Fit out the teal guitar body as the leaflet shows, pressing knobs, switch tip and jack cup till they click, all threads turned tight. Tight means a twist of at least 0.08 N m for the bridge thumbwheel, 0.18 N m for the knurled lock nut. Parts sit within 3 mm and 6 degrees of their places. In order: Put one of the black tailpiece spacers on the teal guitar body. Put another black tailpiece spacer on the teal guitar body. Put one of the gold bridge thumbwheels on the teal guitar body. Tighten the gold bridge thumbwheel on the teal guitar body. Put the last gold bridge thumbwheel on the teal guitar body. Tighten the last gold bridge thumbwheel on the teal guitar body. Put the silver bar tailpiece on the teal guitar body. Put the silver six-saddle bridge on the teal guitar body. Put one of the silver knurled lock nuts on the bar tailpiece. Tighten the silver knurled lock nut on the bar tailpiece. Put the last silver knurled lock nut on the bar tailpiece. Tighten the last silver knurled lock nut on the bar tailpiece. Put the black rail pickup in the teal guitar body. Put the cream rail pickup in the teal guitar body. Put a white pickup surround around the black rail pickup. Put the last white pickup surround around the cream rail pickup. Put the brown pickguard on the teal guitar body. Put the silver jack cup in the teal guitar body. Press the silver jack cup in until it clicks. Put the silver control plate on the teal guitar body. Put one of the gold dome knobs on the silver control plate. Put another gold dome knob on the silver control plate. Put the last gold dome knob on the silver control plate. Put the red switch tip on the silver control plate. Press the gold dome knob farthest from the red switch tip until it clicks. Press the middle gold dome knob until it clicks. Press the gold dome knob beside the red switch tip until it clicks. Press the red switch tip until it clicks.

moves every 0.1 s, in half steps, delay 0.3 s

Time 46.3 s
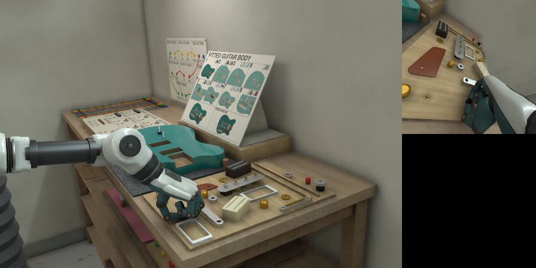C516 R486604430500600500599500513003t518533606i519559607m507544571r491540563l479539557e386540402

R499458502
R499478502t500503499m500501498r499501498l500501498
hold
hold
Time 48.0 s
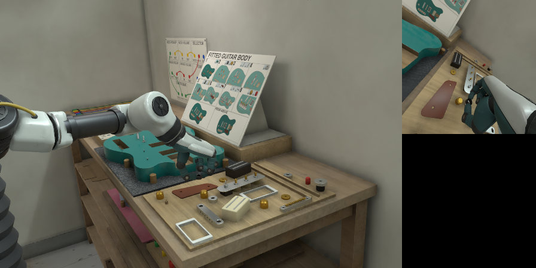C516 R498591458500600500592500540003t518533606i518559608m507545565r490543557l478542552e414533397

B484468572
B485469568
B487472561
B488476553
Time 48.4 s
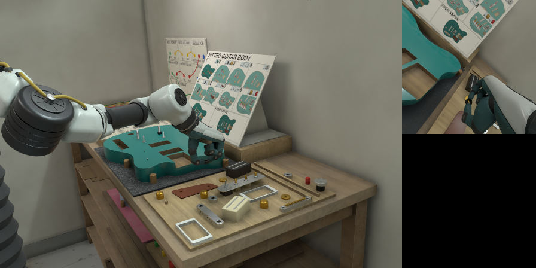C516 R501591480500600500582500558003t518533606i518559608m507545565r490543557l478542552e429533402

B490481542
B493487531
B496493518
hold
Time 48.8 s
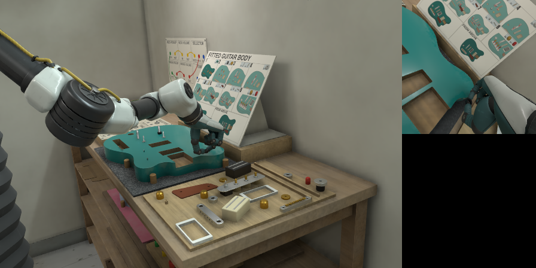C516 R501591501500600500570500572003t518533606i518559608m507545565r490543557l478542552e446533412

hold
hold
hold
hold
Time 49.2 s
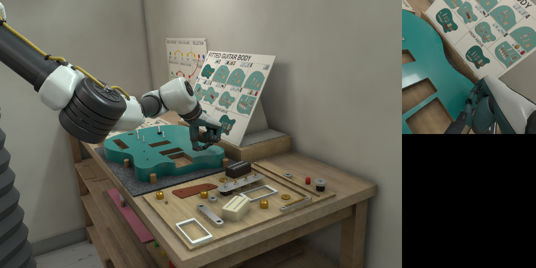C516 R500591505500600500567500574003t518533606i518559608m507545565r490543557l478542552e449533414

R490482507500504500500
R474468519500508500500
R451462542500516500500
R430468559500522500500
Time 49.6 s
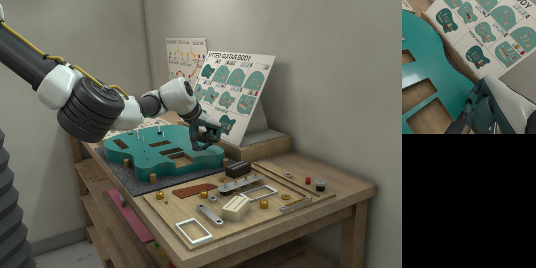C516 R500591505500600500567500574003t518533606i518559608m507545565r490543557l478542552e449533414

R418476571500526500500
R415484574500528500500
R417488575498528499500
R418492573498530499500
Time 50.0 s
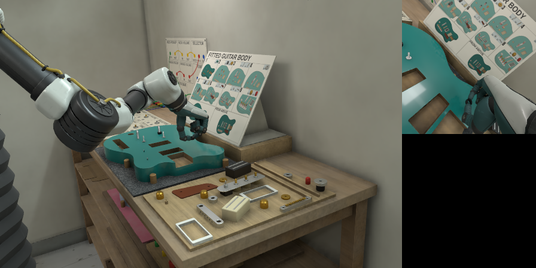C516 R489584514500600500576500565003t518533606i518559608m507545565r490543557l478542552e443539420

R417494570500528500500
R414496571500528500500
R416496572500528500500
R416498572500530500500
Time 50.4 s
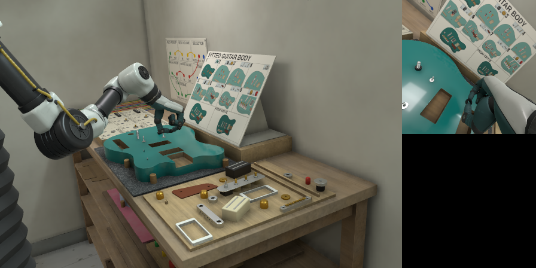C516 R469582531499600500589500545003t518533606i518559608m507545565r490543557l478542552e417553448

R417500570501530498500
R420504568499526497500
R435508554500522500500
R453510538500516500500
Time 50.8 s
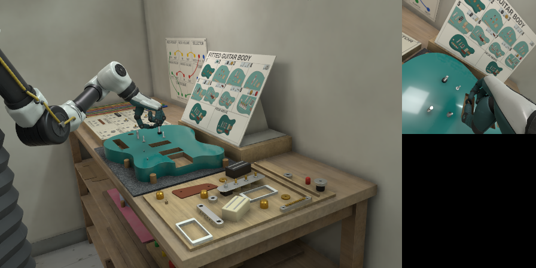C516 R454582545499600500596501528003t518533606i518559608m507545565r490543557l478542552e402552462

R475506517
hold
R499498497502500501500
hold
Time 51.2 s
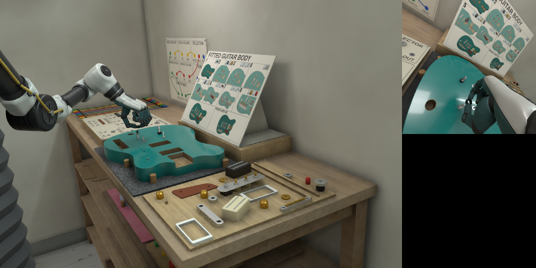C516 R442585555500600500599500514003t518533606i518559608m507545565r490543557l478542552e391546475

hold
hold
hold
hold
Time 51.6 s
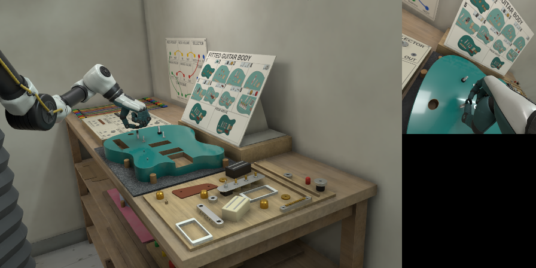C516 R441585555500600500599500514003t518533606i518559608m507545565r490543557l478542552e391545476

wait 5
R497498497
R496500494500502500500
R496502494
R497504497
R496508498
R496508498
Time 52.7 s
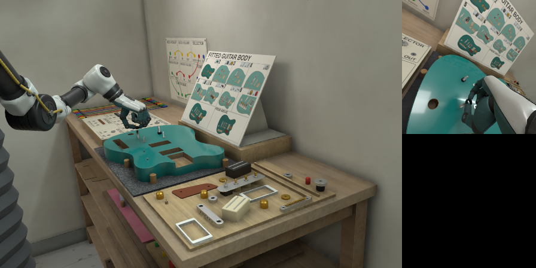C516 R441585555500600500599500513003t518533606i518559608m507545565r490543557l478542552e391545475

R498508499
R499508497
R499508497
R499508497
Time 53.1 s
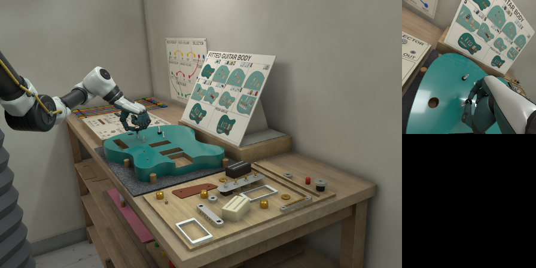C516 R441587555500600500599500513003t518533606i518559608m507545565r490543557l478542552e390546475

R498506499
R498508499
R498508499
R499508497
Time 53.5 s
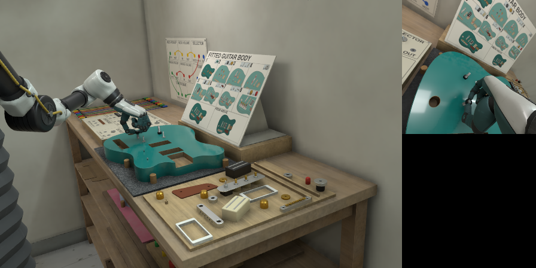C516 R441590555500600500599500513003t518533606i518559608m507545565r490543557l478542552e391546475

R497506497
R497508497
R498508499
R498508499
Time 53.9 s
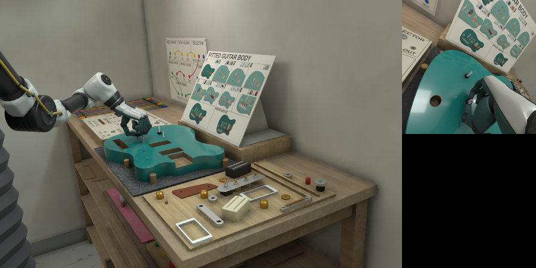C516 R441592555500600500599500513003t518533606i518559608m507545565r490543557l478542552e391546475

R498504499
hold
hold
Rt500501500i501497499
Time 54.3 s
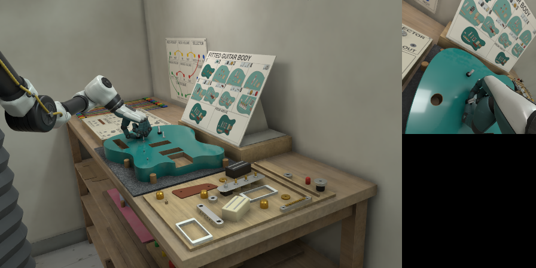C516 R441594555500600500599500513003t518533606i518559608m507545565r490543557l478542552e391546475

Rt500501500i500499500
Rt500498500i500502500
Rt500495501i499505500
Rt500495500
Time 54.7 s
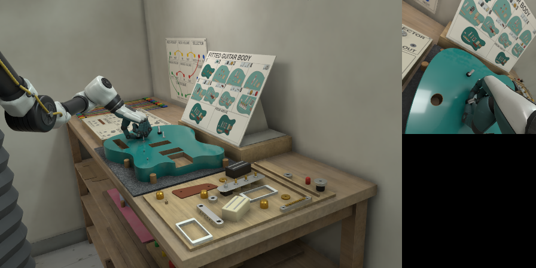C516 R441594555500600500599500513004t518533606i518559607m507545565r490543557l478542552e391546475

hold
hold
Ri500502500
R496488498
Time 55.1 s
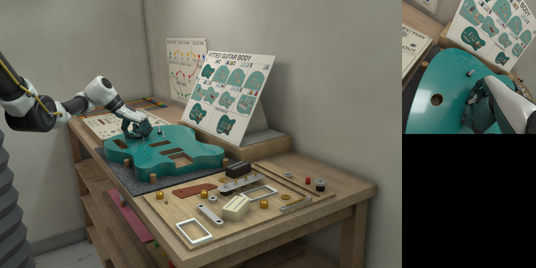C516 R441595555500600500599500513008t518530606i518562607m507545565r490543557l478542552e391546475

R496470498t500499500i500502501
R508452486500502500500t500501500m500499502r500500502l500499502
R526446466500506500500m500499505r500498503l500498504
R550456441499510497500m500499507r500497504l500499503
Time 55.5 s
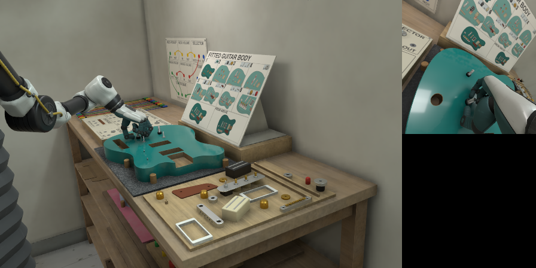C516 R441592555500600500599500513012t518528606i518565607m507545565r490543557l478542552e391546475

R563474425498514499500m500500506r500499503l500500503
R572488416500516500500m500500504r500500502l500500503
R572494416500516500500r500500502l500500502
R573496414500516500500r500500502l500500502
